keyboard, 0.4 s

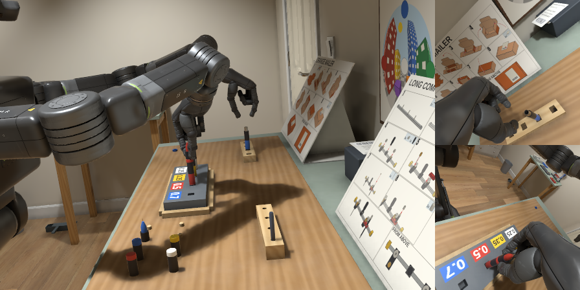R -90 250 969, 0 100 0, -49 0 87, 5, tips 15 32 125, 16 60 126, 6 44 74, -10 40 66, -21 39 59. L 59 231 1290, 0 100 0, -100 0 0, 13, tips 15 -27 124, 15 -67 125, 7 -43 74, -10 -40 66, -21 -39 59. Base. Camera 371, -2 24 97, 100 10 0

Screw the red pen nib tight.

R> d1 w1 e22 x5 thumb 1 12 -3 index 1 -9 -4 middle 0 0 -3 ring 0 0 -4 little 1 -1 -2 L> x1
